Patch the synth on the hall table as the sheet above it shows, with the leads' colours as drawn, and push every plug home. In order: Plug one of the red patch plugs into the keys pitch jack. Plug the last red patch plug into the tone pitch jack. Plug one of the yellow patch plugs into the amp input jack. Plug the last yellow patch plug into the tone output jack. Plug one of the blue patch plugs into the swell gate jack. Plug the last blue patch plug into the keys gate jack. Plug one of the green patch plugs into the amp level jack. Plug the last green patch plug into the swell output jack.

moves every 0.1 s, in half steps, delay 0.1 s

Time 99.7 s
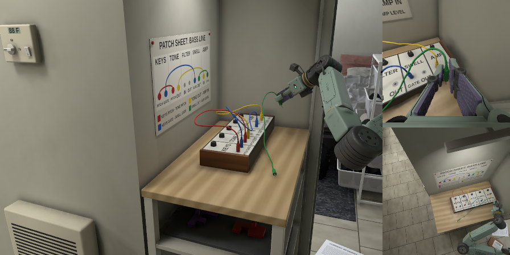C518 R589580575454553571581493558011e612587453

R453556576553514543500
R466558567543502536500
R480550552531496525500
R492532530515496513500
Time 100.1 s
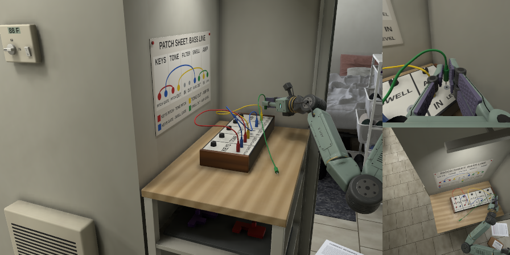C518 R580590588451513586587499550011e626628460

hold
hold
hold
R501510499500500497500
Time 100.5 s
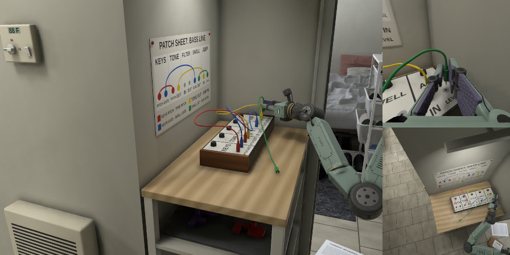C518 R579593591449508586586500551011e631637465

R501518496
R500518497500500497500
R500512500
R500510500
